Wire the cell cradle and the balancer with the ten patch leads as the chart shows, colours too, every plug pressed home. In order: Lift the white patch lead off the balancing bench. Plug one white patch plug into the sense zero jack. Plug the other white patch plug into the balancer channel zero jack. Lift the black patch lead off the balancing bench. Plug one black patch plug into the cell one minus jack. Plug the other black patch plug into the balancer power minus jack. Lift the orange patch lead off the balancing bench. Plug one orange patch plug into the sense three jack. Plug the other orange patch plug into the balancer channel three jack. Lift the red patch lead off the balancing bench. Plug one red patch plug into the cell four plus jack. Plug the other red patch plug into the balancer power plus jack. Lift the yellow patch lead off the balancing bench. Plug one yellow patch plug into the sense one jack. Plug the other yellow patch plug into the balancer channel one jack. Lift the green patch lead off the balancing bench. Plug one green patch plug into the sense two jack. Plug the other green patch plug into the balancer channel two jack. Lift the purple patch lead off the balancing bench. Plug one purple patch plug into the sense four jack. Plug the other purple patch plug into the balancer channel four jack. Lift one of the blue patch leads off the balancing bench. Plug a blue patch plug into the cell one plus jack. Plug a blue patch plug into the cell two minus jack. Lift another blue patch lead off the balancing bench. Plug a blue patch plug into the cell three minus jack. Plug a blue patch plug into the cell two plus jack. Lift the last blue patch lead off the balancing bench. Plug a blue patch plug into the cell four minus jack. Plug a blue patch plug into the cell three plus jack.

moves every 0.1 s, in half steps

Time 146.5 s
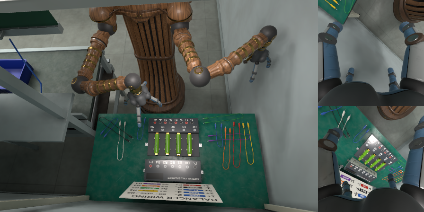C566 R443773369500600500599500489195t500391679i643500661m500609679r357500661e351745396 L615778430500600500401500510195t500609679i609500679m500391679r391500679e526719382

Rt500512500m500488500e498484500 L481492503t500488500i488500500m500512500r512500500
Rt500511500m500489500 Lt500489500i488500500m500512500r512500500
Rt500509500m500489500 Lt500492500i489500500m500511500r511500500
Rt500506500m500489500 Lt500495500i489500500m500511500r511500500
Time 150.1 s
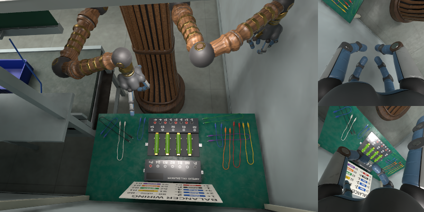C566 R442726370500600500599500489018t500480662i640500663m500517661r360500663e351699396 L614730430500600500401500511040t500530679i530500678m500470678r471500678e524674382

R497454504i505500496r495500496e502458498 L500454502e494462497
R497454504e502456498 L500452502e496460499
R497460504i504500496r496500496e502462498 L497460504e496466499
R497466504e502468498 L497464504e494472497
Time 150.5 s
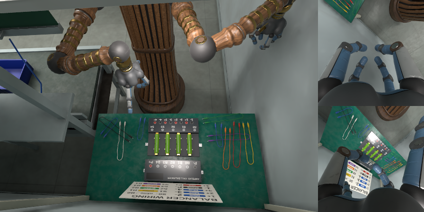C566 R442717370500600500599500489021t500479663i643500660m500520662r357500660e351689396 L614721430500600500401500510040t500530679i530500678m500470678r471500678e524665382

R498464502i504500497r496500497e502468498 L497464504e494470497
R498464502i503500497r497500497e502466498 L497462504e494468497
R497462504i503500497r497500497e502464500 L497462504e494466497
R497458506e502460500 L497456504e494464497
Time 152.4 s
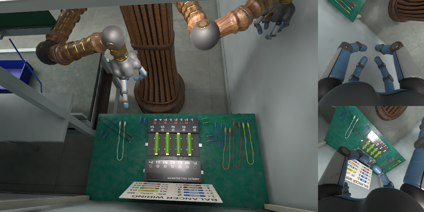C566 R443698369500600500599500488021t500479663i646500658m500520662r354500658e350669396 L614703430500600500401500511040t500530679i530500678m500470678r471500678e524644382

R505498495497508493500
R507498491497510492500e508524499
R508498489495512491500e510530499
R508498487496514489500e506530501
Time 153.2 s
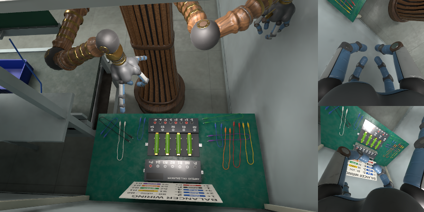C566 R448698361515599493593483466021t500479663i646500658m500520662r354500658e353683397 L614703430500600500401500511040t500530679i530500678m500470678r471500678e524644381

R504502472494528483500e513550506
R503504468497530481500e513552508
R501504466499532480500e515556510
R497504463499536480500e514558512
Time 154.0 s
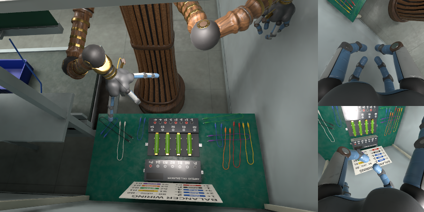C566 R447702343537590478552460425021t500479663i646500658m500520662r354500658e359708403 L614703430500600500401500511040t500530679i530500678m500470678r471500678e524644381

R468528457505546479500e516564527
R462534458507548479500e518564529
R455540459509550481500e519564533
R447546462509550481500e519564535
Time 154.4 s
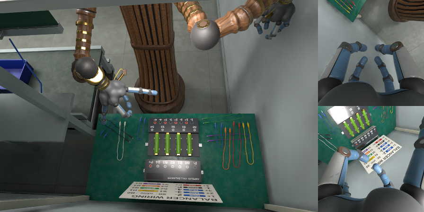C566 R439709332541586469514461409021t500479663i646500658m500520662r354500658e362723409 L614703430500600500401500511040t500530679i530500678m500470678r471500678e524644381

R442554465511550481500e519564539
R438562469511552483500e518562541
R431568474512554486500e518558543
R426576481514552486500e518556545
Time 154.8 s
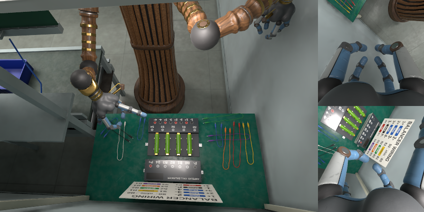C566 R425723324539584462472471408021t500479663i646500658m500520662r354500658e366737419 L614703430500600500401500511040t500530679i530500678m500470678r471500678e524644381

R425580487514552486500e517554547
R422586495514552488500e517552549
R419590502515550492500e517548549
R420592510515550494500e517544547
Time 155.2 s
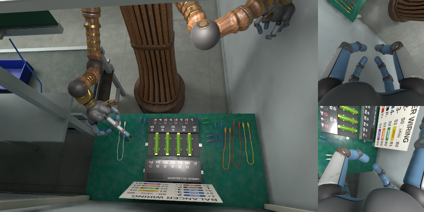C566 R408743322532585458436487424021t500479663i646500658m500520662r354500658e370749430 L614703430500600500401500511040t500530679i530500678m500470678r471500678e524644381

R419592516515548494500e517542549
R420592523515546496500e515538547
R421592529516544498500e513534546
R424588535516542498500e512530544
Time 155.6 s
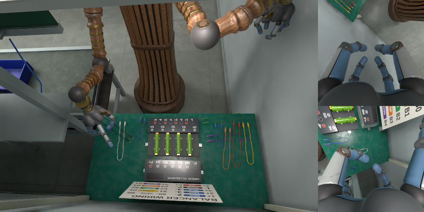C566 R390764326521589460413498451021t500479663i646500658m500520662r354500658e373759442 L614703430500600500401500510040t500530679i530500678m500470678r471500678e524644381

R427584540514540500500e512528544
R431582544514538502500e510526544
R435576545514536502500e508522540
R439568546512532502500e509518536
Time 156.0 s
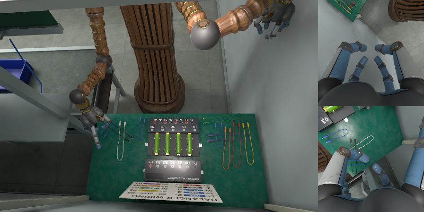C566 R374783335510593465402503479021t500479663i646500658m500520662r354500658e375765453 L614703430500600500401500511040t500530679i530500678m500470678r471500678e524644381

R445562546510528503500e507516533
R451554543510526503500e506514529
R457548542510522503500e505510523
R462542537508518503500e505508519
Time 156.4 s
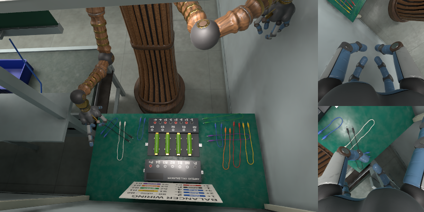C566 R363796345503596471400502499021t500479663i646500658m500520662r354500658e377769461 L614703430500600500401500510040t500530679i530500678m500470678r471500678e524644381

R467534532508516503500
R474526528506512503500
R480518523504510503500
R488510514
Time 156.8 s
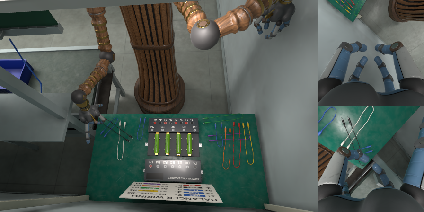C566 R357803351498597475400501509021t500479663i646500658m500520662r354500658e378770465 L614703430500600500401500511040t500530679i530500678m500470678r471500678e524644381

R493504507502502500500
hold
hold
L488508496500508498500
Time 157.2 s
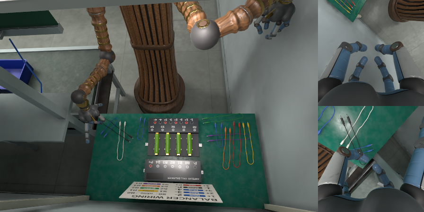C566 R356803352498597476401500510021t500479663i646500658m500520662r354500658e377770465 L614703430500600500401500511040t500530679i530500678m500470678r471500678e524644381

L479518489498518498500
L470526482499526496500
L463530474501532496500
L460534472501534496500
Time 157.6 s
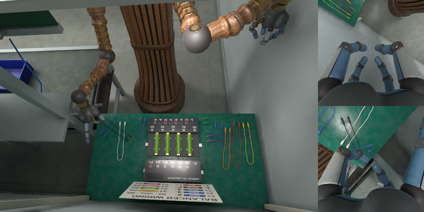C566 R356803352498597476400500510021t500479663i646500658m500520662r354500658e377770465 L608709426502600500404502529040t500530679i530500678m500470678r471500678e515647380

L460536472499536496500
L462536470499536496500
L462536470499536496500e436520497
L460538470499536496500e435516501
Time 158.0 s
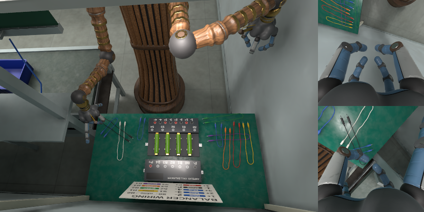C566 R356803352498597476400500510021t500479663i646500658m500520662r354500658e378770465 L600717418505600498417506555040t500530679i530500678m500470678r471500678e502652379

L460536470501536496500
L458536468501536496500
L459534466499534494500
L459536466499534496500
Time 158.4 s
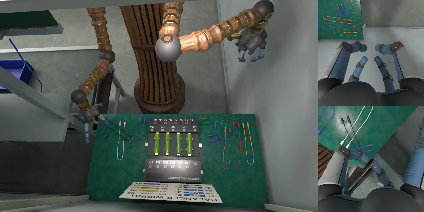C566 R356803352498597476400500510021t500479663i646500658m500520662r354500658e378771465 L591726410508600496435508576040t500530679i530500678m500470678r471500678e488657379

L459536466499536496500
L458536468499536496500e438522511
Re500496498 L459536466499536496500e439520515
L457538465499536496500e439526515
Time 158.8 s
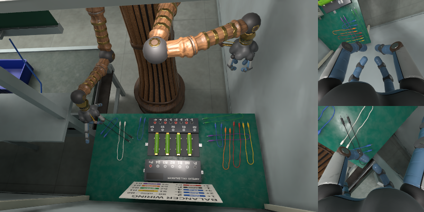C566 R356803352498597476400500510021t500479663i646500658m500520662r354500658e378769465 L582735402510599493460510591040t500530679i530500678m500470678r471500678e475662382

L455538465499536496500e441532520
Re499498494 L455534463499536496500e443526520
L455536465499536496500e444528522
L455534463499536496500e444528524
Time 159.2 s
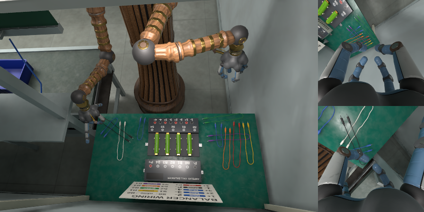C566 R356803352498597476400500510021t500479663i646500658m500520662r354500658e378771465 L572743393511599490487512598040t500530679i530500678m500470678r471500678e462669387

L455536465499536496500e444532526
L455538465499536496500e448528527
L453538463499536496500
L451536462499536496500
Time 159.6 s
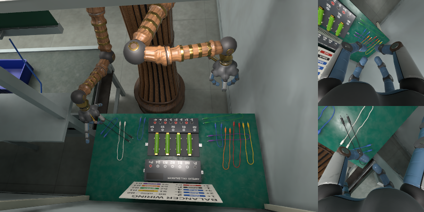C566 R356803352498597476400500510021t500479663i646500658m500520662r354500658e378771465 L561752384511598486516512598040t500530679i530500678m500470678r471500678e450675393

L451536464499536496500
L453536465499536496500
L451536464499536496500
L451538464499534496500e463528533
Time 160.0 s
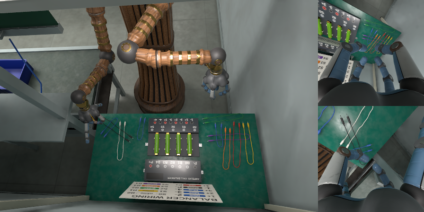C566 R356803352498597476400500510021t500479663i646500658m500520662r354500658e378770465 L550760375510598483543511590040t500530679i530500678m500470678r471500678e440683400

L451536464498534498500e467524530
L448536466498536498500e469530532
L448538466499536496500e469530534
L448538466499536496500
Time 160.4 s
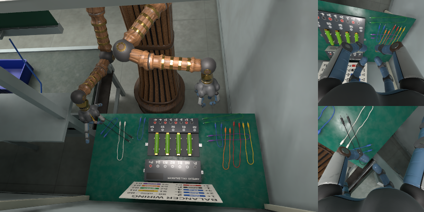C566 R356803352498597476400500510021t500479663i646500658m500520662r354500658e378770465 L538769367508598480566510574040t500530679i530500678m500470678r471500678e432689408

L448536466499536496500
L448536466499536496500
L446538468499536496500e481530532
L446538470499536496500e483526530
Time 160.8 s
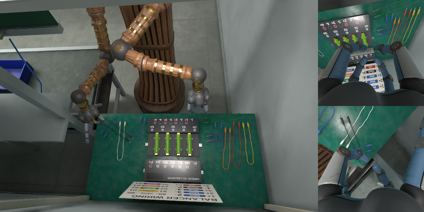C566 R356803352498597476400500510021t500479663i646500658m500520662r354500658e378770465 L526778359506597478585507553040t500530679i530500678m500470678r471500678e427697416

L446536470498536498500e486530528
L446536470498536498500e488532529
L446538470499536496500e490532529
L446538470499536496500e492532527
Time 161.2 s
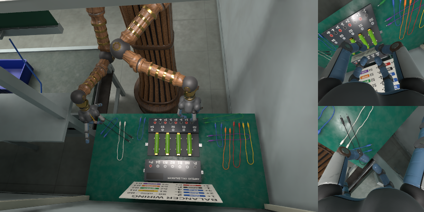C566 R356803352498597476400500510021t500479663i646500658m500520662r354500658e378770465 L513787351503597477596504527040t500530679i530500678m500470678r471500678e424704423

L446538472499536496500e497532524
L447536474499536496500e499530522
L451534477498534498500e501528518
L458528480498526498500e502524514
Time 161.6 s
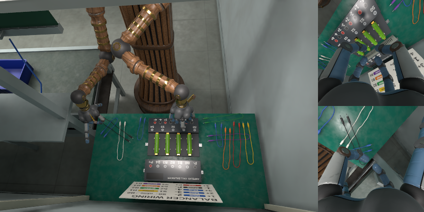C566 R356803352498597476400500510021t500479663i646500658m500520662r354500658e378770465 L500795345499597476600501499040t500530679i530500678m500470678r471500678e423710429

L470520485498520498500e503516508
L485510494498512500500e504510503
hold
hold
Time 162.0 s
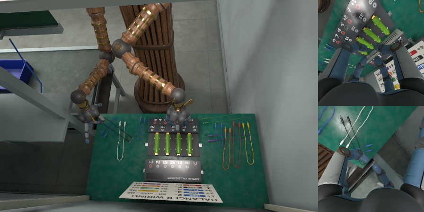C566 R356804352498597476400500510021t500479663i646500658m500520662r354500658e378771465 L496798342498597476599499489040t500530679i530500678m500470678r471500678e422713431

hold
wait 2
L504500503
L508500501
hold
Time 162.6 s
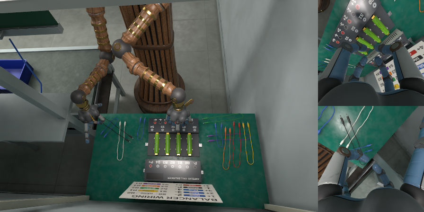C566 R356803352498597476400500510021t500479663i646500658m500520662r354500658e378770465 L496798342498597476599500490040t500530679i530500678m500470678r471500678e423713430

hold
hold
Le509520505
Le517548519
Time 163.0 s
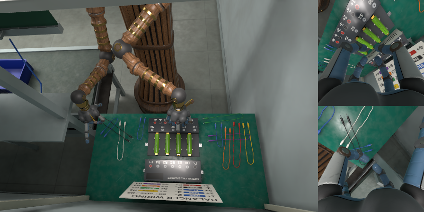C566 R356803352498597476400500510021t500479663i646500658m500520662r354500658e378770465 L496798342498597475599500490040t500530679i530500678m500470678r471500678e423715431

Le525564526
Le528566526
Le533564525
Le535560523
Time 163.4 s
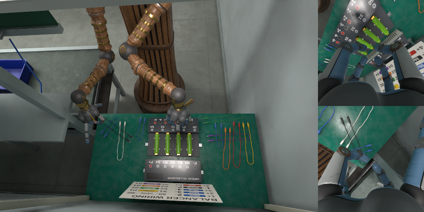C566 R356803352498597476400500510021t500479663i646500658m500520662r354500658e378770465 L496798342498597476599499490040t500530679i530500678m500470678r471500678e429729438

Le537558522
Le542556520
Le544554519
Le546550519
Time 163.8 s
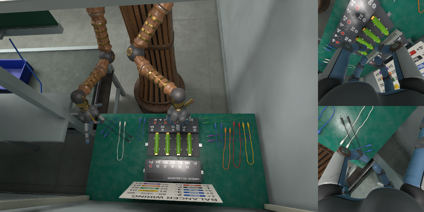C566 R356803352498597476400500510021t500479663i646500658m500520662r354500658e378770465 L496798342498597476599499490040t500530679i530500678m500470678r471500678e437742444

Le548548517
Le550546515
Le551542513
Le551538512
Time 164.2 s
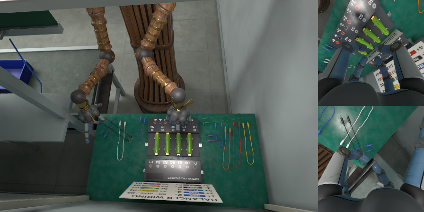C566 R356803352498597476400500510021t500479663i646500658m500520662r354500658e378770465 L496798342498597476599499490040t500530679i530500678m500470678r471500678e448752449

Le551536510
Le553534508
Le551530508
Le549526507
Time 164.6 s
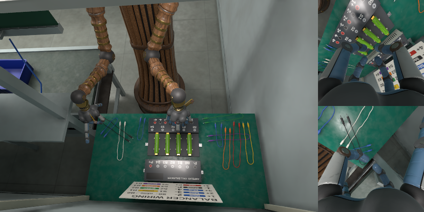C566 R356803352498597476400500510021t500479663i646500658m500520662r354500658e378770465 L496798342498597476599499490040t500530679i530500678m500470678r471500678e459760452

Le550524505
Le548520503
Le546518503
Le544516502
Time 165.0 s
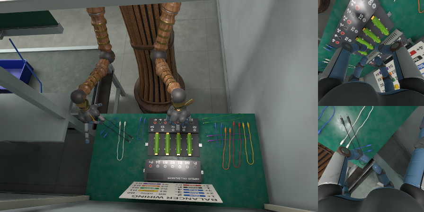C566 R356803352498597476400500510021t500479663i646500658m500520662r354500658e378770465 L496798342498597476599499490040t500530679i530500678m500470678r471500678e470765454

Le540512500
Le538510500
Le536510499
Le533508499
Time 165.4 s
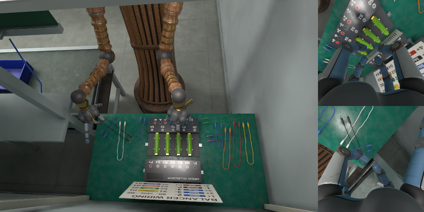C566 R356803352498597476400500510021t500479663i646500658m500520662r354500658e378770465 L496798342498597476599499490040t500530679i530500678m500470678r471500678e479768455

Le527506498
hold
hold
hold
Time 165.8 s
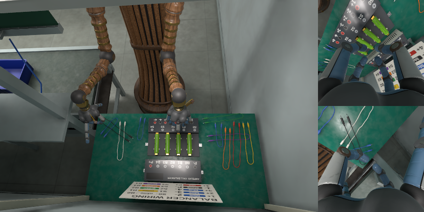C566 R356803352498597476400500510021t500479663i646500658m500520662r354500658e378770465 L496798342498597476599500490040t500530679i530500678m500470678r471500678e483770455

B502501500
B508505502
B518511504
B527517505
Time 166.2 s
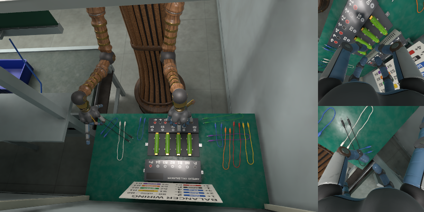C566 R358803348499597476400501509021t500479663i646500658m500520662r354500658e380770460 L499797340498597475600499490040t500530679i530500678m500470678r471500678e485769451

B534522506
R507500497500500502500 B539524507
B540525507
B538524507
